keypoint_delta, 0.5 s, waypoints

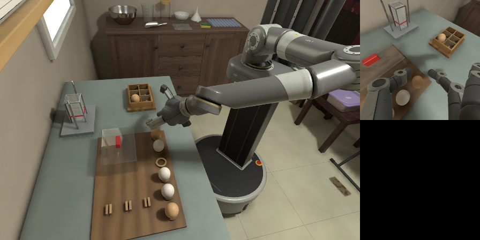R -54 553 611, -60 68 43, 56 -2 83, 39, tips 0 -32 176, 30 123 159, 0 30 178, -30 125 157. Base. Camera 676, 5 67 74, 100 -7 0

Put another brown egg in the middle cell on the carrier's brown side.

R507516491498501497503501504t500501500i500503497m500500500r500500500 B500500500
